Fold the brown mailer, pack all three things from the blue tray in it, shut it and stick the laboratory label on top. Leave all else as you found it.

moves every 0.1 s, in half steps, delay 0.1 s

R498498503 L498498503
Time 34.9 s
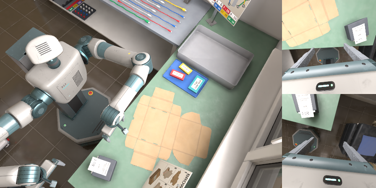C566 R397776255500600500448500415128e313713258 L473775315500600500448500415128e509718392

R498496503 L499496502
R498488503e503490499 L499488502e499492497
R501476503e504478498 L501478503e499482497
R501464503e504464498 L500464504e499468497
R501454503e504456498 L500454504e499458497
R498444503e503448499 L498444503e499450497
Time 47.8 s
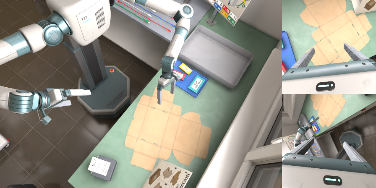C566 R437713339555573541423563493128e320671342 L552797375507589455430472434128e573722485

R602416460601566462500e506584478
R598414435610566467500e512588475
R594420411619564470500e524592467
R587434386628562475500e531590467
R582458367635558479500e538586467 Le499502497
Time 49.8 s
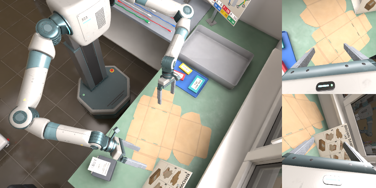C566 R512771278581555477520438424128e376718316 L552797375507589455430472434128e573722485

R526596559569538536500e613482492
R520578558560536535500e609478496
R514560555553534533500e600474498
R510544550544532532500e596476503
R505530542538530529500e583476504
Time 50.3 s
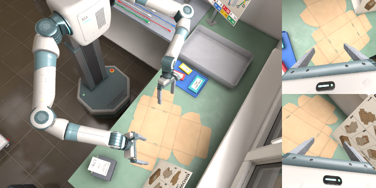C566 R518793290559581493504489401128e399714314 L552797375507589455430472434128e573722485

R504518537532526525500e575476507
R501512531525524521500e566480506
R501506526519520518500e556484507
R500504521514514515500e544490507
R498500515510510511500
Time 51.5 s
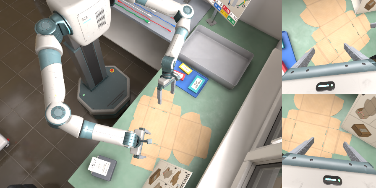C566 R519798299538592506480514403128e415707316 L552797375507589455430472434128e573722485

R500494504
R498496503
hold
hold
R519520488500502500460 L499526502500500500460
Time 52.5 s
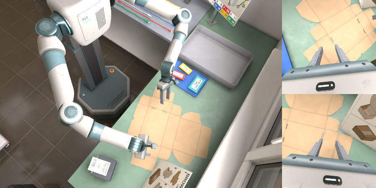C566 R525812295537593506480514403046e425716320 L552812375506590456430472434043e571728484

R497510501498502499460 L498508503498500499460
R496498502498500499483 L497500505500500500486
R498498503 L498498503500500500500
hold
L500498500
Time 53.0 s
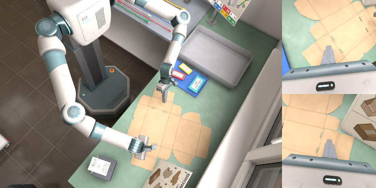C566 R525815294537593505480514403000e427720322 L552815375506589456430472434000e570731484

hold
hold
hold
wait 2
R499516502 L499518502
R499534502 L502536501
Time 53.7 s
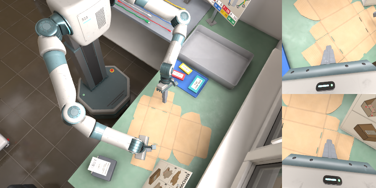C566 R525815294537593505480514403000e427720322 L552815375506589455430472434000e570731484

R499544502 L502546501
R500540500 L500542500
R499532502 L499534502
R498522503 L498524503
R488512512498502499500e500502500 L495512509500502500500
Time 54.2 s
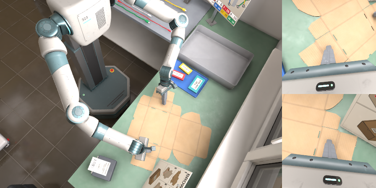C566 R525824294537593506480514403000e429726325 L552823375506589455430472434000e568735483

R477510524500504500500 L492510518500504500500
R463510539501508503500 L485510530500508500500
R450510554501510503500 L480510542502510501500
R438510566501512503500 L475510550502512501500e509496528
R431510575503512502500 L472510556503512502500
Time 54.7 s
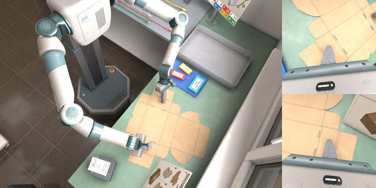C566 R520824299539592502475513404000e423722321 L550823379505589454427471438000e568736487

R427510578503512502500 L470510559504514500500
R428510580503514502500e445478484 L469510561503514502500
R425510581503514502500e448480486 L467510560502514501500
R427510582505514503500 L468510558502514501500
R426510584505514503500 L468510558502514501500
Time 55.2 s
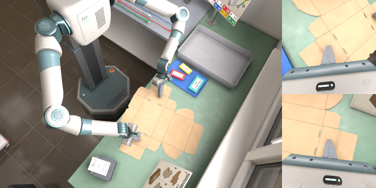C566 R506823313539592498466513407000e409716316 L545823389501589454421472445000e570734495

R426510584505514503500 L468510558503514502500
R428510583503514502500 L467510557503514502500
R428510583503514502500 L467510557503514502500
R430512580503512502500e457520503 L468510555503514502500e504492528
R436510574505512503500 L471510550503514502500
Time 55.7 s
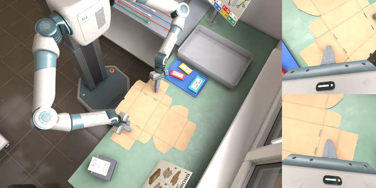C566 R493823327539592494457513411000e396717315 L539823399496589454417472452000e571734504

R443510566505510503500 L474510545502512501500
R453510556503510502500 L478510538502510501500
R467510541 L483510529
hold
hold
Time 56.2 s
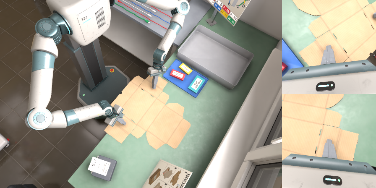C566 R483824339539592492450513414000e388720315 L534823407493589454413472459000e572733509

hold
hold
R494490515502500504500 L497488505
R496472530501502503540 L501466505502500504500
R502468564497504505540 L520446498498502511500
R510472598493508505540e561522506 L540436491493504519540
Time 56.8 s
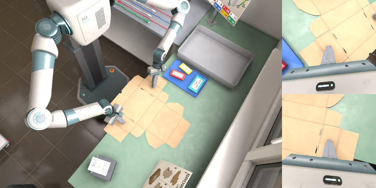C566 R482823341537593492450513415006e388720315 L534822407492589455413472459000e572732510

R513484621490510506540e589542515 L558438488488506528540
R514490626488510505540e605554522 L575442483484506532540e508456537
R514494626488510505534e614562532 L580448477482504536516e496500542
R513498628488510505500e622566541 L583452472479504536500e485544538
R509504623491510504500 L582456467477506540500e475572523
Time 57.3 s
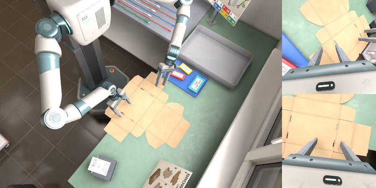C566 R484819364533593484444505417110e405728319 L547810405474582449419453465056e575722517

R502520615490506501500 L583460461472506544500
R498532591490504497500 L582464451467504545500
R496540555490502489500 L580470442463502543500
R497538526488500484500 L573474434461500540500
R498534508487500483500 L563480428460498537500
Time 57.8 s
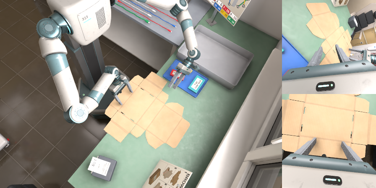C566 R485822385532592476440499420109e423744330 L564803397452562438435427478056e569738515

R498530499487500483500 L552486424460494532500
R499522497487500486500 L531490423463492527500
R499514497492498490500 L507494421465490524500
R498508499494498494500e502504504 L478494422471490518500e444554405
L459498427476490514500e444554433
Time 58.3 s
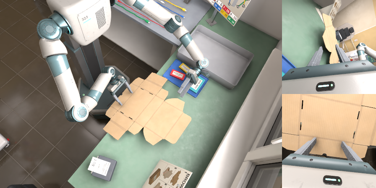C566 R485829387543584468440500420109e421752334 L576799381442525422457410503056e561752492

R498502499 L460498446483492509500
L472498465490494506460
R500500500498500499500 L487496483496496502460
R503498499498500496500 L491498495499498502460
R508478498493500489500 L496498500500500500476
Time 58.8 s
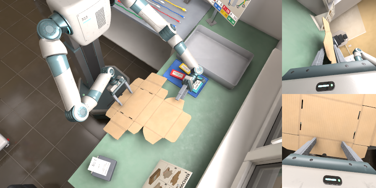C566 R485830386544583467440500420109e421752334 L571799370445511417463408512024e553760483

R519454495486500480500
R541438485478500471500e519500507
R563432475472498465500e530496508
R584442463469498461500e536496509
R595458456469500461500e536500514
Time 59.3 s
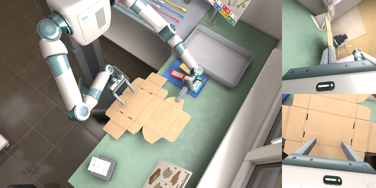C566 R491821384556572459441500419109e423753336 L571799369445511417463408512002e553760483

R590480457473500463500e531506518 L496496502498500496500
R572498463476500470500e524512519 L496494502496498491500
R546516476484498479500 L494492503493496480500
R527524486 L490490506488496470500
R511526493 L484490512484494460500
